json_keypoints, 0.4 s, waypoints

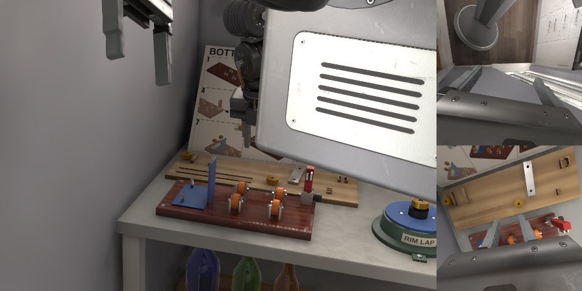R 473 -386 981, 10 -30 -95, -94 -35 1, 38. L 393 44 1222, -42 34 -84, -19 88 45, 110. Camera -73 497 1358, 56 -75 -35, -79 -61 5
{"right": {"points": [460.7, -349.6, 1094.4, 500.6, -375.8, 980.5, 445.8, -396.3, 981.0]}, "left": {"points": [442.6, 3.0, 1323.6, 380.6, 100.8, 1251.3, 404.9, -13.0, 1193.4]}}

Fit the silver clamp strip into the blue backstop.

{"right": {"points": [411.8, -438.1, 1031.6, 451.3, -465.6, 917.8, 395.7, -483.7, 917.9]}, "left": {"points": [442.3, 4.7, 1323.6, 380.2, 102.3, 1251.3, 404.6, -11.5, 1193.5]}}
